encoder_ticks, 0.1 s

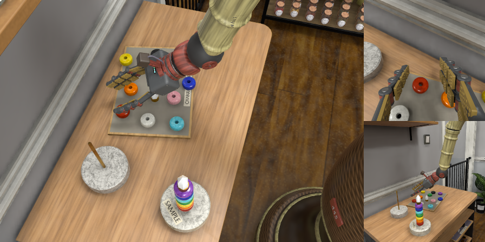R joints 37 38 31 92 134 38 3, 687 -339 99, 80 -5 -60, 9 -98 20, 60. Torso joints 252. Camera 538 169 830, -1 -50 -87, -100 9 -4
2469,2477,2401,3090,3573,2483,2082,60,252

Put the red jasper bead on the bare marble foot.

2471,2501,2411,3071,3584,2494,2066,60,252
